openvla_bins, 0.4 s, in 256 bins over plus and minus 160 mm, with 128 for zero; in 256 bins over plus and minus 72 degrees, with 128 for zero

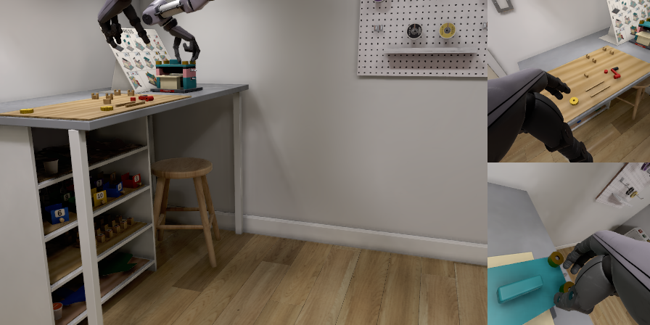R -242 -436 1997, 2 97 24, 96 -8 25, 40, tips 15 19 125, 23 74 125, 5 74 125, -11 40 66, -27 38 59. L -305 -328 1276, 27 79 55, 84 9 -54, 96, tips 15 10 124, 26 -104 125, 5 -104 126, -11 -40 66, -27 -38 59. Base. Camera 998, -1 -97 -24

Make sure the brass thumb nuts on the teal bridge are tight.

135 109 140 128 99 121 106 128 128 128 128 128 128 128 128 128 128 128 128 128 128 128 128 128 128 128 128 128 255 128 128 128 128 128 128 128 128 128 128 128 128 128 128 128 128 128 128
